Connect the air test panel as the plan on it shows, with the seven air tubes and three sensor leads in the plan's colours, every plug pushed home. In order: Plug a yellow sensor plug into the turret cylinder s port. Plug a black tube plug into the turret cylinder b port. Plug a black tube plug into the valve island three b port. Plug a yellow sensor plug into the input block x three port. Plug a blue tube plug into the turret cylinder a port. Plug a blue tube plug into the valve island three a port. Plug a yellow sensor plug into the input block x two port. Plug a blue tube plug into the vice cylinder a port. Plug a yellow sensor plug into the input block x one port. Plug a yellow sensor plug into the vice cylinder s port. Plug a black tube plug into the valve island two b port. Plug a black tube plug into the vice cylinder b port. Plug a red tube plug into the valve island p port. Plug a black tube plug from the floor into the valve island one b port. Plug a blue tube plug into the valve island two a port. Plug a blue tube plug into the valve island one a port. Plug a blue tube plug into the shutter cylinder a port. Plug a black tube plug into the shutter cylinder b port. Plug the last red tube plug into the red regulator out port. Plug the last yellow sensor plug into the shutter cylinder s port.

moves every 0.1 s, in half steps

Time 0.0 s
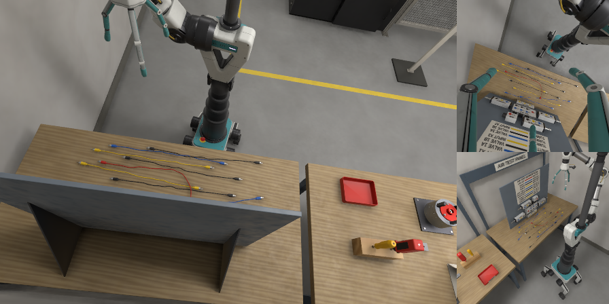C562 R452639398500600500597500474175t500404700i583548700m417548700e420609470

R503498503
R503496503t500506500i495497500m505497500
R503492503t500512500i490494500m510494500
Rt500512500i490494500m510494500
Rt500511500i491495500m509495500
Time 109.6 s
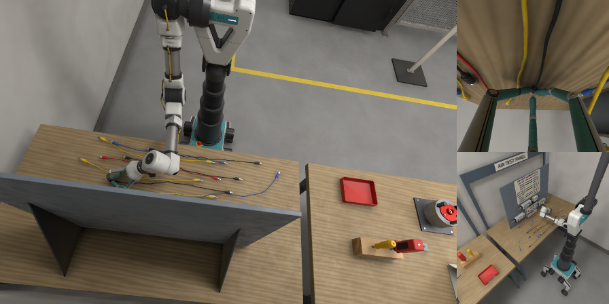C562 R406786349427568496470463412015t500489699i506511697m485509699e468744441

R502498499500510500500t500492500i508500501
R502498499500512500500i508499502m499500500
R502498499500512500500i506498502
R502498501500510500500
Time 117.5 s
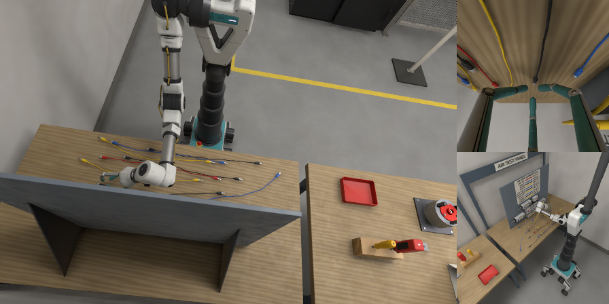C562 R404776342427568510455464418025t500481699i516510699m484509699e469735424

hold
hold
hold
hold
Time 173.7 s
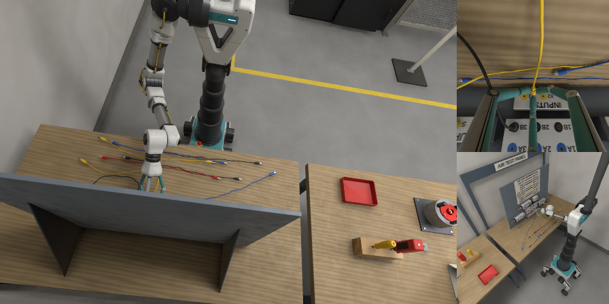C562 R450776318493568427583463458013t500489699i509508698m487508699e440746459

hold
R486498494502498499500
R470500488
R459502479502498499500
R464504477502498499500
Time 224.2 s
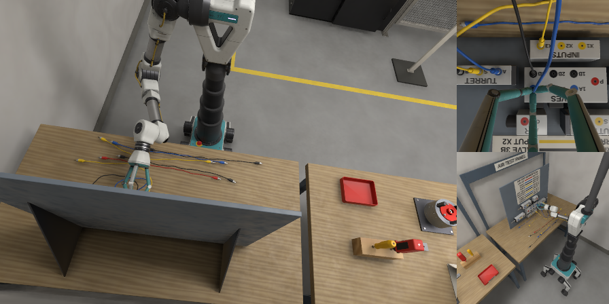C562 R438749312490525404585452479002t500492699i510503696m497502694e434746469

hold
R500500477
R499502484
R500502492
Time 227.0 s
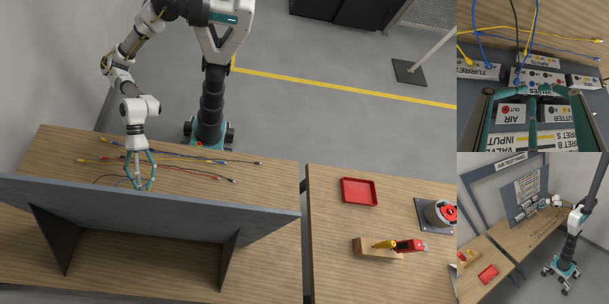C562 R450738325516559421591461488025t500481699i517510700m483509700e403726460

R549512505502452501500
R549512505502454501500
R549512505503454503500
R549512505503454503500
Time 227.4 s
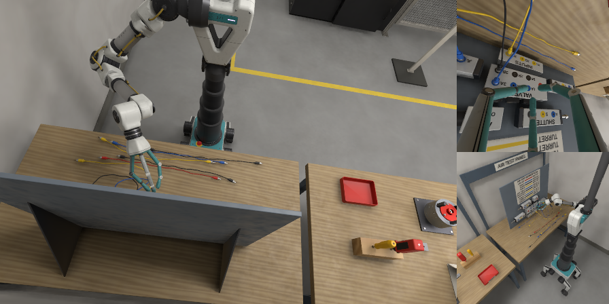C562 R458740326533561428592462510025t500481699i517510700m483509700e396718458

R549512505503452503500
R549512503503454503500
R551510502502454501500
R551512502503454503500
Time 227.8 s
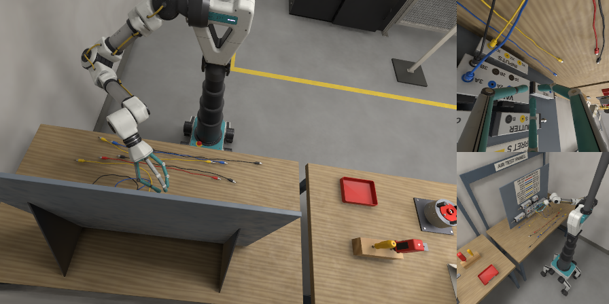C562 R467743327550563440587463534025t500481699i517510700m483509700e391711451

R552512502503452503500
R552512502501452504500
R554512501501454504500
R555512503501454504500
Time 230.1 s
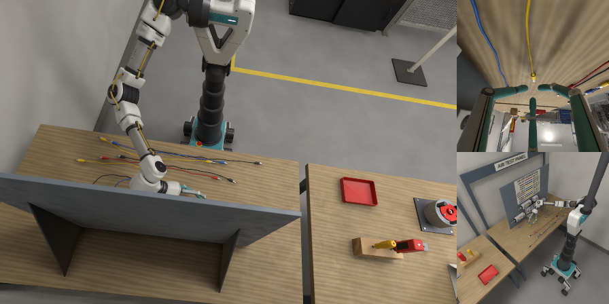C562 R505776325573568499531467589025t500481699i517510700m483509700e423714413

R509512502t500501500i498499499m502499499
R517528501t500507498i490494497m509495497
R522544504500502500500t500502500i498499500m502499500
R521552502t500504499i495497499m505497499
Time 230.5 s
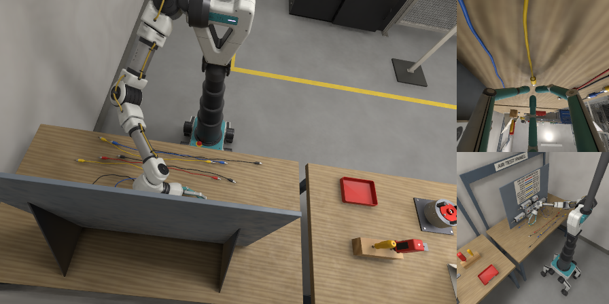C562 R507781325573568499532467589015t500485699i512507699m488507698e426715413

R516546504t500498501i503502501m497502501
R509534502i502501501m498501501
R502518501t500498501
hold
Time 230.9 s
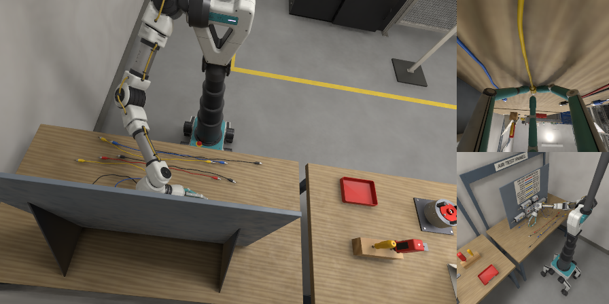C562 R508787325574568498532467589017t500485699i512508699m486508699e429717413

R503504503
Ri502500501
Rt500498501
R503504503i503499501
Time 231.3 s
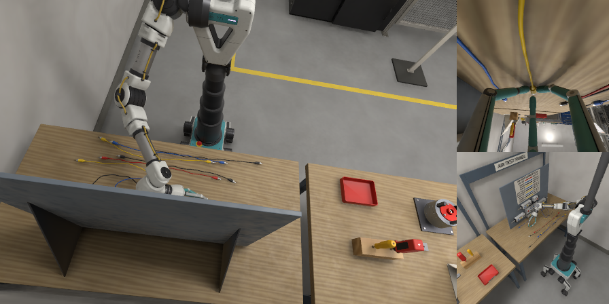C562 R508787325574568498532468589017t500485699i512509699m486508699e429717413

hold
Rt500497501i504499501
hold
Ri504498501
Rt500496502i505498501
hold
Rt500514497i484488493
hold
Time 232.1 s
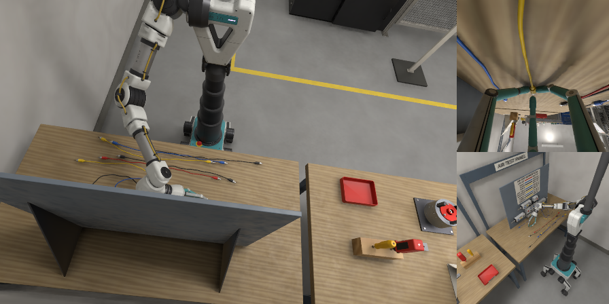C562 R508787325573568498532468589013t500488699i509508698m486508699e429717413

Rt500512497i486491494
Rt500508498i492487495
Ri498486497m501500500
Rt500509498i500486498
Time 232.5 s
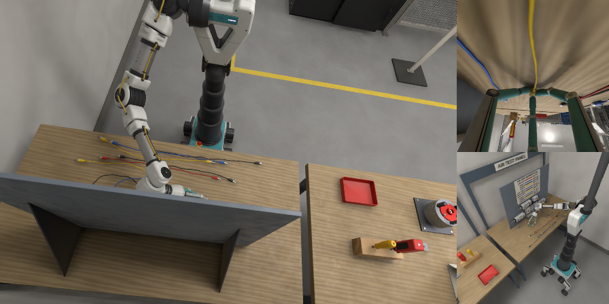C562 R508787325573568498532468589012t500489699i504509697m486508700e429717413

Ri501487498m502500500
Rt500510497i500487498m501500500
hold
hold
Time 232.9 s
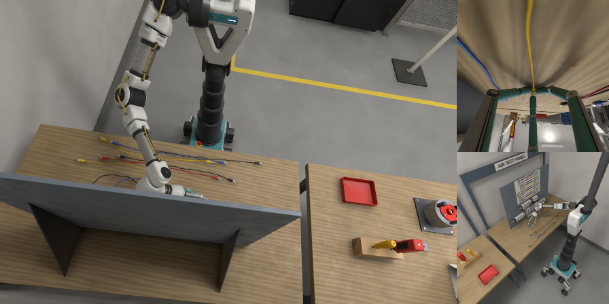C562 R508787325573568498532468589012t500489700i509509698m487508699e429717413

hold
R504500505
R504494505
R502480506502504501500
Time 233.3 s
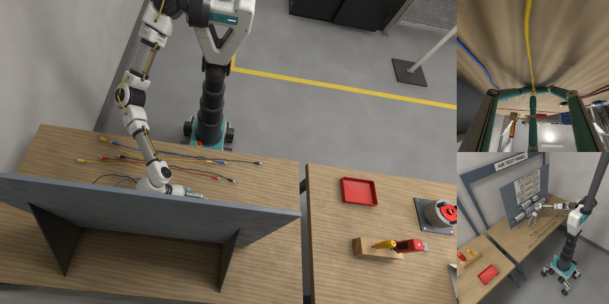C562 R508787325573568498532468589012t500489700i509508698m487508699e429717413

R499462504502510499500
R495448505500520500500m499500500
R490444509500532500500
R489442512500540500500e434504554
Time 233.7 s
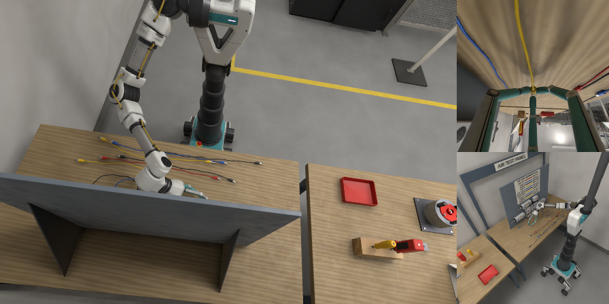C562 R507779325572568489544467583013t500489700i509508698m487508700e422718418

R486442510502544499500
R485446513501544498500
R481452514501546498500
R477460515499546498500
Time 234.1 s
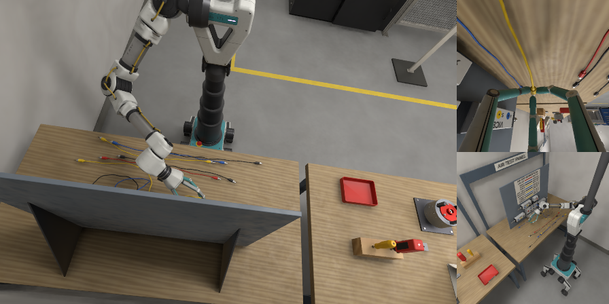C562 R503770326567568470565466568013t500489700i509508698m487508700e413719427

R473468514500546500500
R467476516502546499500
R463480515501546498500
R461486517501546498500
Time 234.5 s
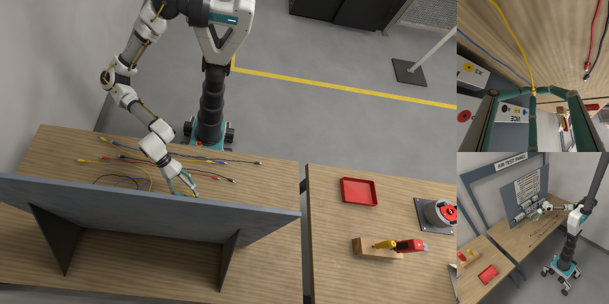C562 R496767327557568454581465548013t500489700i509508698m487508700e409722438

R461488515499546498500
R461488515500546500500
R461488515500546500500
R461488515500546500500
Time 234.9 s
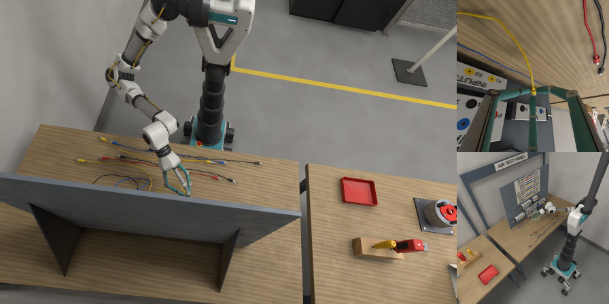C562 R488765329542568441590465524013t500489700i509508698m487508700e410728448

R461490515500546500500
R460488513500546500500
R462490513500546500500
R462490511500546500500
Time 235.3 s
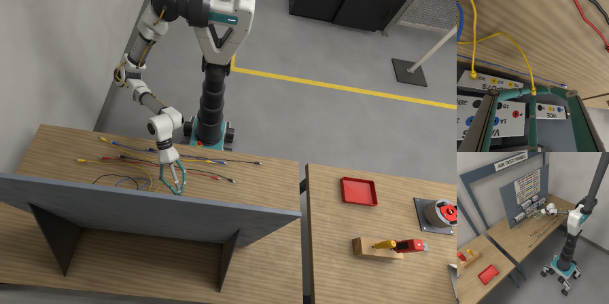C562 R480763330525568432593464499013t500489700i509508698m487508700e416734455

R462496507500546500500e554536530
R462504496498544501500
R467518485500542500500
R467530470500538500500
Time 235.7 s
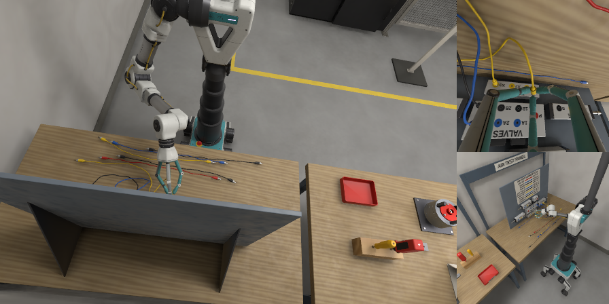C562 R472765329508568427590464475013t500489700i509508698m487508700e425740459

R470540459500536500500
R474546451500532500500
R478548450498528501500
R484540459498520501500
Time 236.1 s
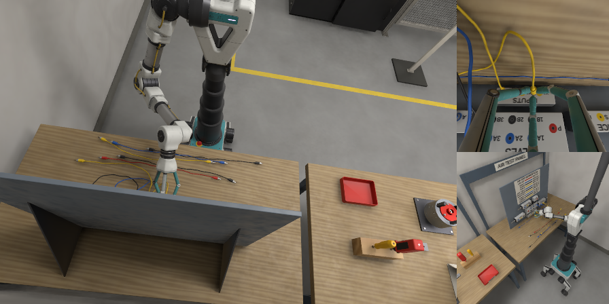C562 R466773320494568427584463459013t500489700i509508698m487508700e435743455

R489528470498514501500
R494514485
R498504494500504500500
R500500500
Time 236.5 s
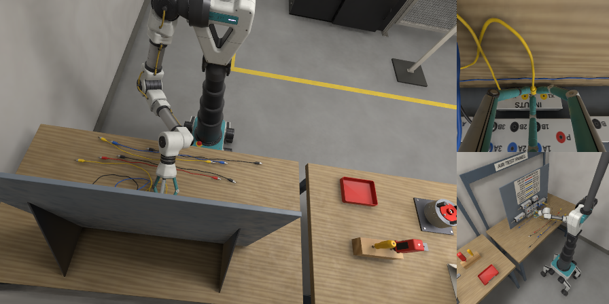C562 R464776317491568428581463455013t500489700i509508698m487508700e439744453

hold
R502498501
hold
hold
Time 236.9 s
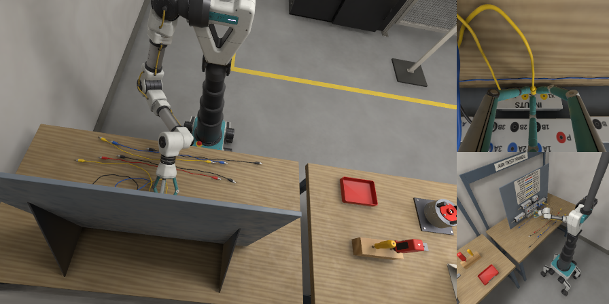C562 R464776317491568428581463455013t500489700i509508698m487508700e439744452

hold
hold
hold
hold
hold
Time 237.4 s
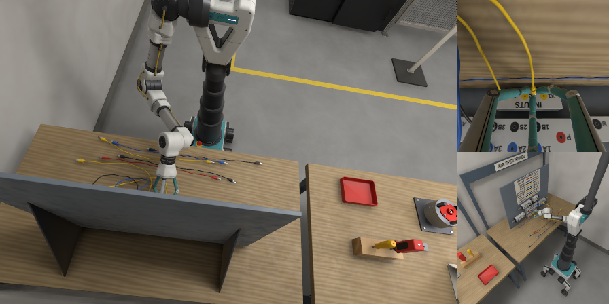C562 R464776317491568428581463455013t500489700i510508698m487508700e439744452

hold
R486498494502502499500
R471500485504502501500
R462502477506502500500
R466502474506502500500
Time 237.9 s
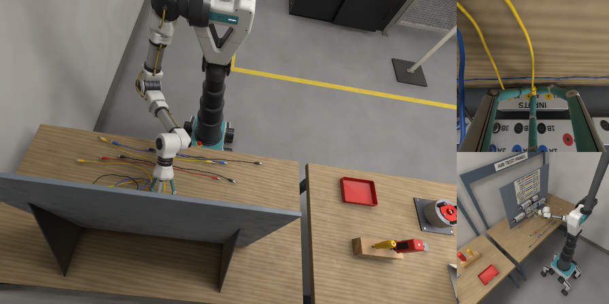C562 R460777315490570429581464454013t500489700i510508698m487508700e438743450

R476500476504502499500
R488498480
R498496484
R502496487
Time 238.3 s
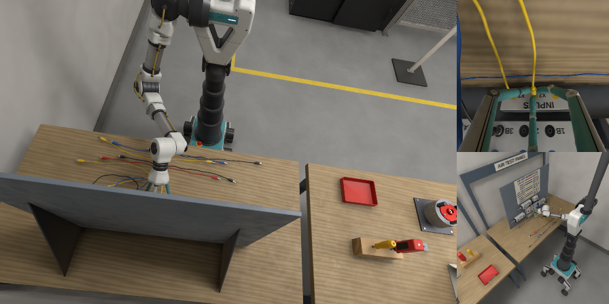C562 R457777311490571430581465452013t500489700i510508698m487508700e437741446

R502496487
R501496489
R501494489
R501494489
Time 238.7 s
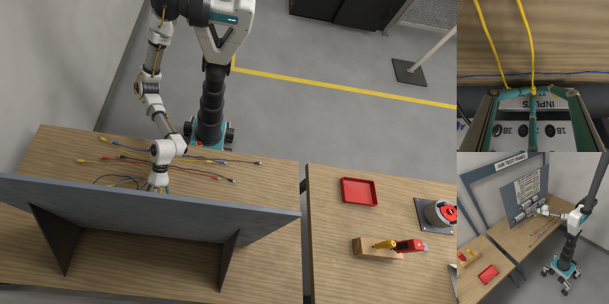C562 R457777309490571431581465452013t500489700i511507698m487508700e437741445

R502496491
hold
hold
hold
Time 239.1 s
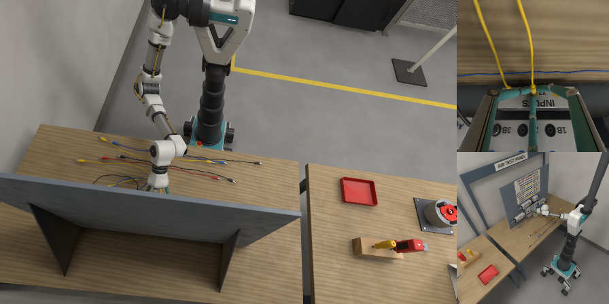C562 R457777308490571431581465452014t500489700i513506699m487508700e438741444

hold
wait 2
R501498498
R503498495
hold
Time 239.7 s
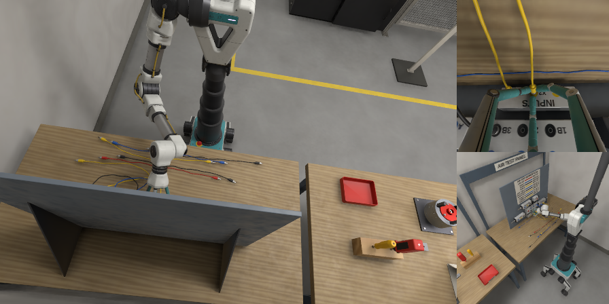C562 R457777308490571431581465452014t500489700i513506699m487508699e438740443

hold
R501498496
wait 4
Rt500505498i495495498
Rt500499500i499500500
Ri501500500
Rt500499500i501501500m498502500
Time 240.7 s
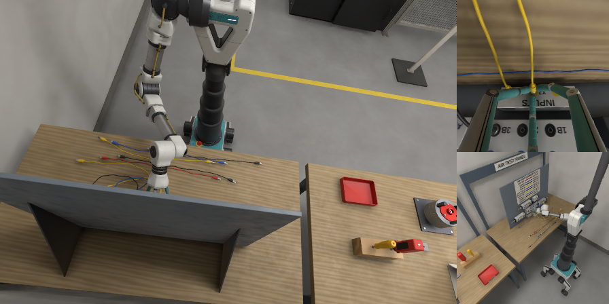C562 R457777307490571430581465452015t500488700i514506699m488507699e438740443

R502498499t500498500i502501500m496502501
Rt500497500i502501500m495503501
Rt500493500i503503500m491505501
Rt500495500i502502500m490506502
Ri499501500m489507502
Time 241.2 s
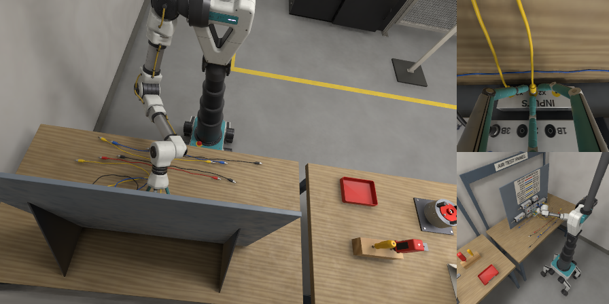C562 R457777307490571430581465452023t500481700i518509699m487507697e438740443

Rm488508503
R501496502496500501500i499500500m488508503
R501498504490500501500m487509503
R501502510480498504500m486509504
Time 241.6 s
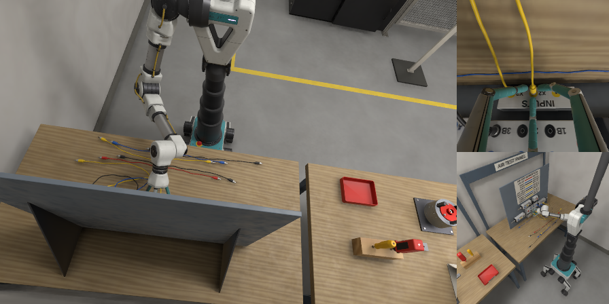C562 R457777308490569428581464453025t500481700i517509699m484509698e438741444

R501508516470496504500m486509504
R502510520462496505500i500501500m487508503
R503514524456496506500m490506502
R505514526458496506500
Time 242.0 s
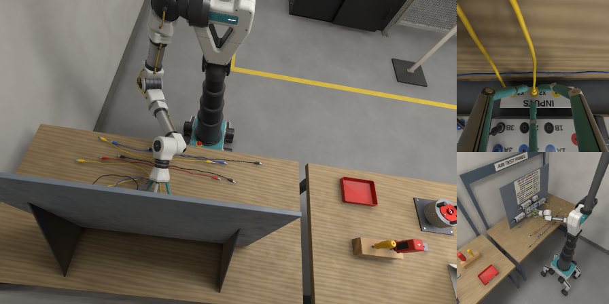C562 R457778310489552415583457464035t500481700i517510699m472517701e439745456

R505514526462496505500m501499500
R506510521470496502500m509494499
R504510515478496502500m511493498
R505506511486498502500
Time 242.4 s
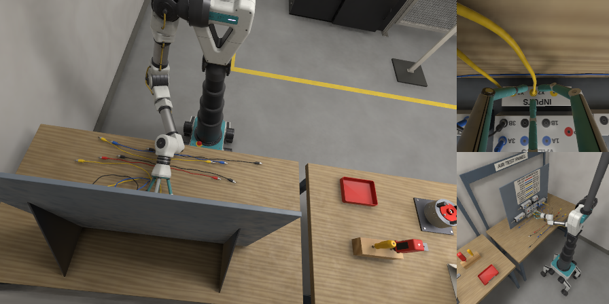C562 R457779312491538408584453472029t500481700i517510699m479512700e446748467

R502502506492498502500
hold
R501498502498500501500m501499500
hold
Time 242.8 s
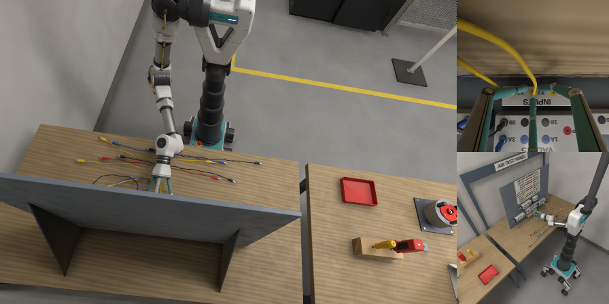C562 R457779313491534407585453475026t500481700i517510699m483510699e448749469

hold
Rt500511500i491494501m510495501
Rt500514497i484490494m517490494
Rt500515497i483490493m517490493
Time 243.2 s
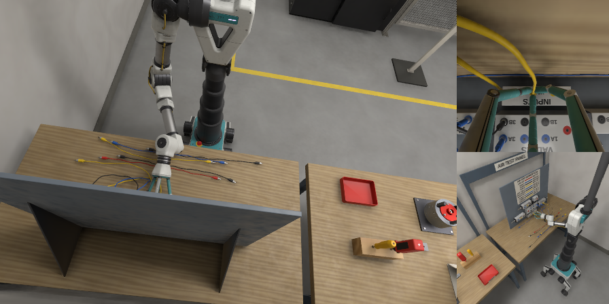C562 R457779313491534406584453475006t500491698i508504698m490506699e449749469

Rt500513497i485492493m517490493
Rt500515496i483491492m517490492
hold
hold
R502498501i483489492
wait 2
R502494499
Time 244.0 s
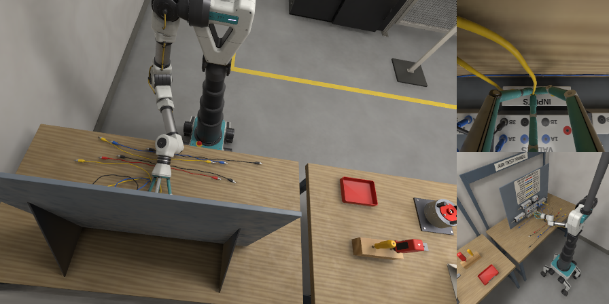C562 R457779313491534406584453474004t500494699i507505697m491506698e449749469

R501490498
R500490494
R501492487
R499494484
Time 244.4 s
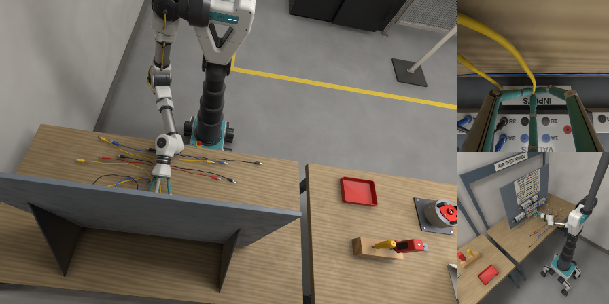C562 R457779312491534407584453474004t500493699i507504697m491506698e448749468

R500494479
R500494477
R499494475
R500496479
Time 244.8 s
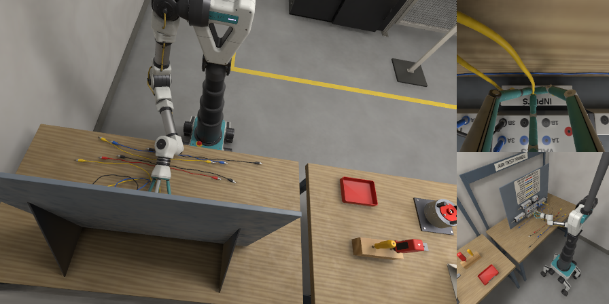C562 R457779311491535407584453474004t500493699i507504697m491506698e448749466

R499494482
hold
hold
R499494490
R501496498
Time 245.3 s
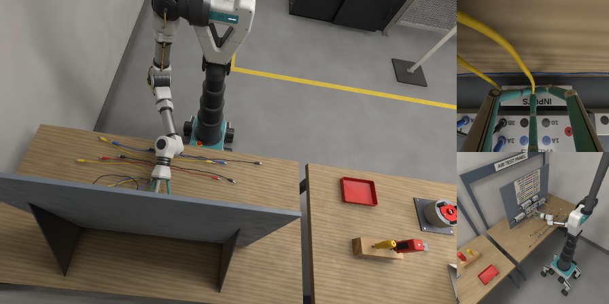C562 R457779311491535407584453474004t500493699i507504697m491506698e448749466

R501496504
R502496508
R502496508
R502498506
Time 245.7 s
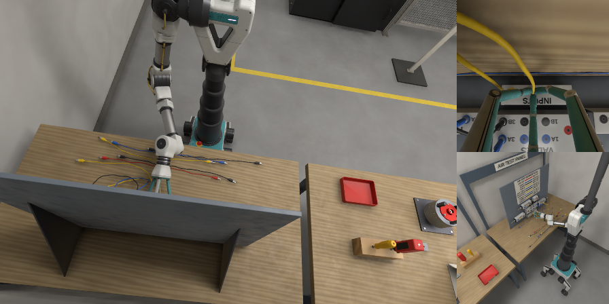C562 R457778311491534407584453474003t500493699i507504697m492506697e448749467

hold
hold
Rt500489500i508504502m493502502
R502496506t500483500i513507503m488505503
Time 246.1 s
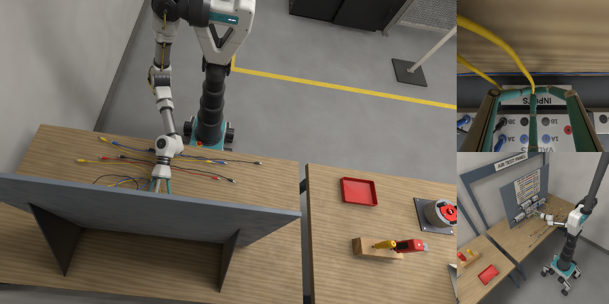C562 R457778311491534406584453475005t500492699i507505698m492506697e449749468

R501480512t500482500i515508502m487506503
R503460518502500499500t500495501i506503501m493504502
R502440529512500499500t500503501i499499500m501500500
R506430536524500497500t500504500
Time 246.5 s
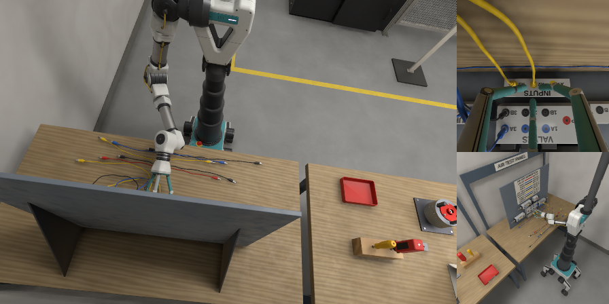C562 R457772315491537408584453473029t500479700i518510700m481511700e444748469

R515430537535494498500
R533442536539486499500t500501500
R554460530534474501500
R571478522525464501500
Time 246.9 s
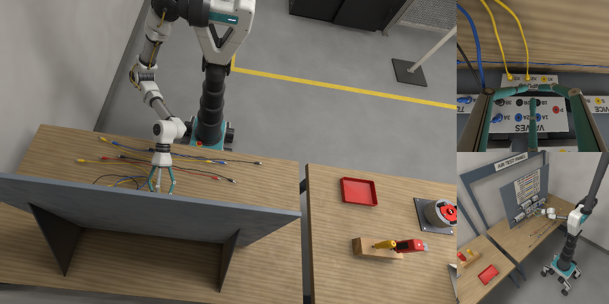C562 R463764321499555417587459472027t500480700i517510700m483510700e429743463

R579490513518458503500
R581496506511454503500
R582502504507452502500
R584502503505452503500
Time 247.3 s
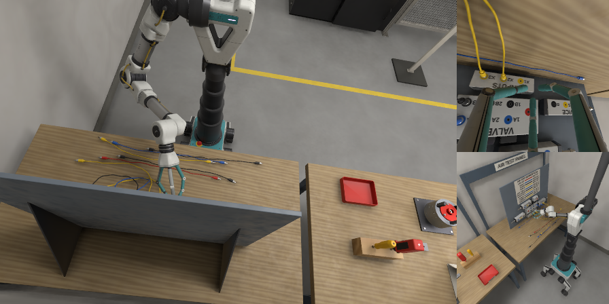C562 R479765322520561423592462493027t500480700i517510700m483510700e421737456

R586502503505452503500
R585502501505452503500
R585504501505452503500
R584502501505454503500
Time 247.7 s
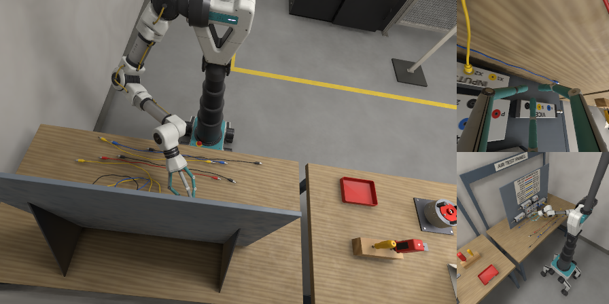C562 R494766323539563433591464518027t500480700i517510700m483510700e416732447

R585502501504454505500
R587502498504452505500
R590506493504452505500
R592508488504452505500
